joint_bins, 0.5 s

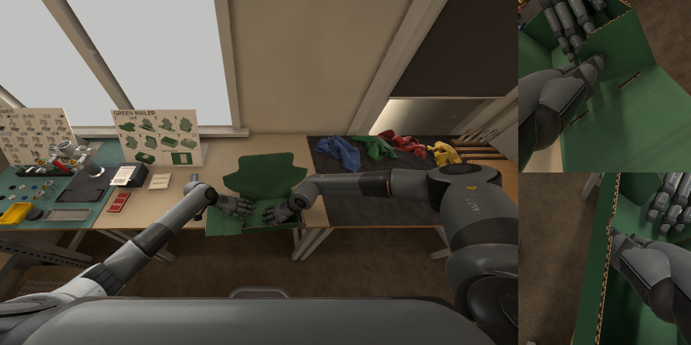R joints 59 51 -98 89 -101 34 159, 414 -118 828, -8 -33 -94, 28 90 -34, 29, tips 59 103 74, 33 143 97, 6 153 101, -22 144 97. L joints 10 32 -34 92 64 -62 -60, 459 129 806, 0 0 -100, -12 99 0, 28, tips 59 -103 74, 33 -143 97, 6 -153 101, -22 -143 98. Torso joints 800. Base. Head 0 52. Camera 124 0 1548, 62 0 -79, 0 -100 0

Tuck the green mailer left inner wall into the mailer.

128 128 128 129 128 128 129 68 127 128 128 128 128 128 128 130 127 128 128 128 107 148 152 180 139 110 144 74 128 128 128 128 128 128 128 128 128 128 128 128 127 128 128 128 128 128
